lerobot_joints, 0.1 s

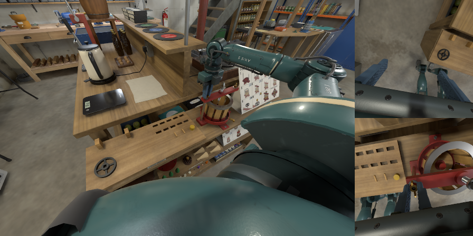R joints 78 79 -74 99 -91 94 -158, 416 -451 213, 0 0 -100, -5 -100 0, 16. L joints 132 49 -116 81 -65 102 -152, 482 332 408, 0 0 -100, 0 -100 0, 110. Torso joints 372. Base. Head -35 46. Camera 95 -46 561, 56 -40 -72, -58 -82 0
{"right_j1.pos": 78.5, "right_j2.pos": 79.4, "right_j3.pos": -74.3, "right_j4.pos": 98.7, "right_j5.pos": -91.4, "right_j6.pos": 94.4, "right_j7.pos": -158.3, "right_grip.pos": 14, "left_j1.pos": 132.4, "left_j2.pos": 49.2, "left_j3.pos": -116.0, "left_j4.pos": 80.6, "left_j5.pos": -65.1, "left_j6.pos": 101.8, "left_j7.pos": -152.2, "left_grip.pos": 100, "t1.pos": 372.4, "forward.pos": 0.0, "left.pos": 0.0, "turn_left.pos": 0.0, "pan.pos": -35.2, "tilt.pos": 46.3}

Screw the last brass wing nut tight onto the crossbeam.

{"right_j1.pos": 81.0, "right_j2.pos": 79.4, "right_j3.pos": -77.4, "right_j4.pos": 98.7, "right_j5.pos": -91.1, "right_j6.pos": 93.8, "right_j7.pos": -129.3, "right_grip.pos": 0, "left_j1.pos": 132.4, "left_j2.pos": 49.2, "left_j3.pos": -116.0, "left_j4.pos": 80.6, "left_j5.pos": -65.0, "left_j6.pos": 101.8, "left_j7.pos": -152.2, "left_grip.pos": 100, "t1.pos": 372.2, "forward.pos": 0.0, "left.pos": 0.0, "turn_left.pos": 0.0, "pan.pos": -35.2, "tilt.pos": 46.3}
